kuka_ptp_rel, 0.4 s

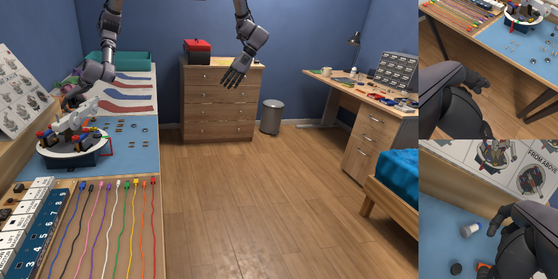R joints -33 20 94 -14 -72 122, 157 -489 94, 6 6 -100, -28 -96 -8, 28, tips 15 17 108, 24 77 110, 5 43 74, -11 40 66, -27 37 59. L joints -35 26 138 51 -86 0, 180 210 268, -53 -26 -81, -77 55 32, 96, tips 15 12 123, 26 -105 124, 5 -106 125, -16 -106 122, -40 -102 103. Torso joints 772. Base. Camera 1364 -141 568, -86 20 -46, 20 98 5

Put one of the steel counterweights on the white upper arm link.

R: PTP_REL {A1 -4.27, A2 -6.68, A3 1.47, A4 -1.10, A5 -0.20, A6 2.18}
R: GRIP(24.4)
R: SET_thumb({thumb_x 0.7, thumb_y 1.6, thumb_z 0.0})
R: SET_index({index_x 0.0, index_y -2.9, index_z 0.3})
L: PTP_REL {A1 0.05, A2 -0.13, A3 -0.01, A4 -0.06, A5 -0.10, A6 -0.05}
